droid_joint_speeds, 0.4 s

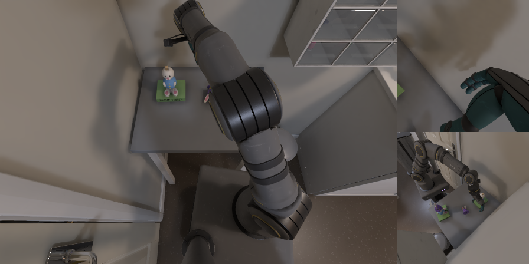R joints -57 32 -33 79 -7 44 25, 542 254 167, -1 -17 -99, 99 13 -4, 65, tips 12 1 104, 18 79 106, 3 79 105. Torso joints 524. Base. Camera 1 169 635, 44 7 -90, 15 -99 0

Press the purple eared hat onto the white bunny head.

[0.17, -0.03, 0.14, 0.12, -0.14, -0.26, -0.67, 0.19, 0.000, 0.000, 0.000, 0.000, 0.000, 0.000, 0.000, 0.000, 0.000, 0.000, 0.000, 0.000, 0.000]
